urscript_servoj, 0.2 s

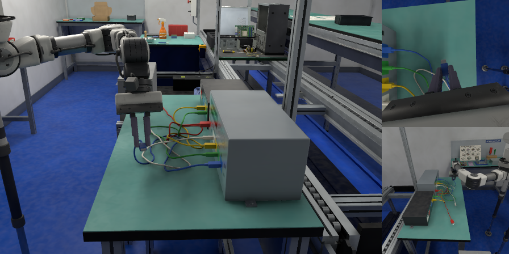R joints -38 94 87 117 -95 -67 1, 664 -240 80, 8 -40 -91, -98 -18 0, 16. Torso joints 616. Base. Camera 733 -1011 428, 6 93 -37, 100 -6 2
servoj([-0.6691, 1.6389, 1.5106, 2.0416, -1.6621, -1.1759, 0.0129])
rq_move(218)
set_torso([0.616])
set_base([0.000, 0.000, 0.0000])

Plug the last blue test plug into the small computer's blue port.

servoj([-0.7998, 1.6462, 1.5075, 2.0945, -1.6305, -1.1749, -0.0841])
rq_move(255)
set_base([0.000, 0.000, 0.0001])
